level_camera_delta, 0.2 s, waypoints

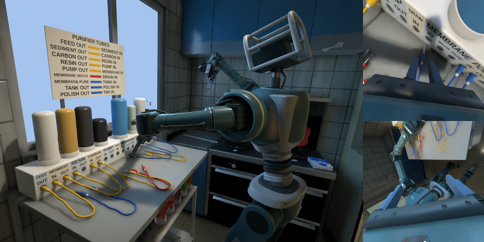R 159 -7 1117, -28 69 -67, 22 72 65, 110. L -240 377 938, -50 87 0, 0 0 100, 26. Base. Camera 431, 1 22 98, 100 -4 0

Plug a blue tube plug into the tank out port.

R500500500 L490528500500500500500
